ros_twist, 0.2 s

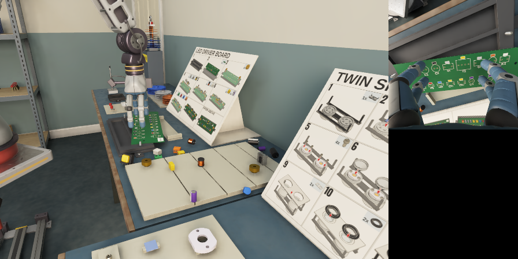R 675 -223 52, 0 -1 -100, 91 42 0, 107, tips 18 -61 147, 18 61 146, -18 61 146, -18 -61 146. Base. Camera -45 -692 339, 87 32 -37, 35 -94 0

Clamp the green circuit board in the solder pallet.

twist: {linear: {x: 0.029, y: -0.007, z: 0.000}, angular: {x: 0.03, y: -0.01, z: -1.40}}
gripper: {position: 0.107}
thumb: {thumb_x: 0.000, thumb_y: 0.000, thumb_z: 0.000}
index: {index_x: 0.000, index_y: 0.000, index_z: 0.000}
middle: {middle_x: 0.000, middle_y: 0.000, middle_z: 0.000}
ring: {ring_x: 0.000, ring_y: 0.000, ring_z: 0.000}
cmd_vel: {linear: {x: 0.000, y: 0.000}, angular: {z: 0.00}}
